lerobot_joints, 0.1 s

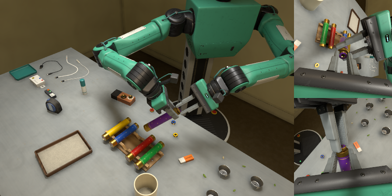R joints 67 65 -52 92 -67 87 -58, 598 -365 205, 6 60 -80, 100 -9 1, 29. L joints 86 -10 -79 60 -73 52 -160, 600 -339 223, -7 -78 -62, -62 -45 64, 20. Torso joints 571. Camera 1181 -557 793, -75 11 -65, 14 99 1
{"right_j1.pos": 66.8, "right_j2.pos": 64.9, "right_j3.pos": -52.0, "right_j4.pos": 92.0, "right_j5.pos": -67.4, "right_j6.pos": 87.2, "right_j7.pos": -58.3, "right_grip.pos": 27, "left_j1.pos": 85.8, "left_j2.pos": -10.0, "left_j3.pos": -79.0, "left_j4.pos": 59.9, "left_j5.pos": -73.2, "left_j6.pos": 52.2, "left_j7.pos": -159.5, "left_grip.pos": 19, "t1.pos": 571.0}

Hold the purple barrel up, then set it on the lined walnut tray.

{"right_j1.pos": 66.8, "right_j2.pos": 64.8, "right_j3.pos": -52.0, "right_j4.pos": 92.1, "right_j5.pos": -67.4, "right_j6.pos": 87.2, "right_j7.pos": -58.3, "right_grip.pos": 0, "left_j1.pos": 85.8, "left_j2.pos": -10.2, "left_j3.pos": -79.0, "left_j4.pos": 59.7, "left_j5.pos": -73.3, "left_j6.pos": 52.3, "left_j7.pos": -159.9, "left_grip.pos": 14, "t1.pos": 571.0}
